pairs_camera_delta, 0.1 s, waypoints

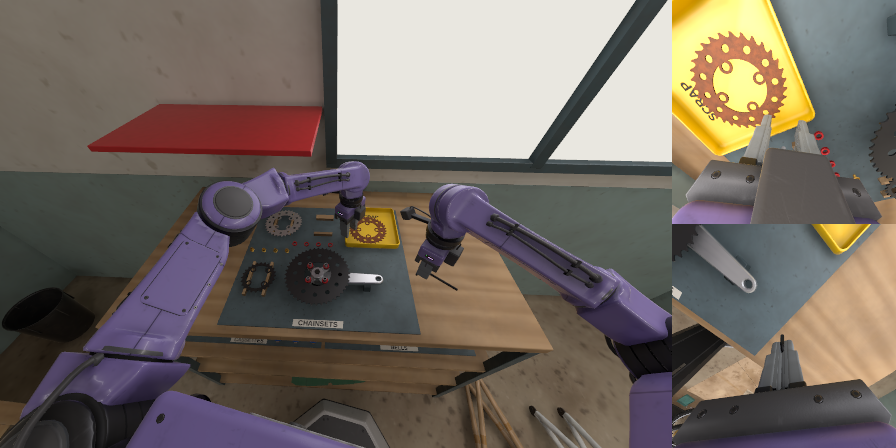R 218 115 550, 0 70 72, 64 -55 54, 4. L 44 18 752, 0 70 72, -63 56 -54, 35. Base. Head 13 46. Camera 598, 0 -70 -72

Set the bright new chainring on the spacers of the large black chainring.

R: position x=-1 y=+0 z=+0 rotation rx=+0.2 ry=+0.7 rz=+0.6 grip=-4 | L: position x=-110 y=+0 z=+0 rotation rx=-0.3 ry=-10.1 rz=-10.4 | base forward=-1 left=+0 turn_left=+0.0 | head pan=-0.8 tilt=+0.2
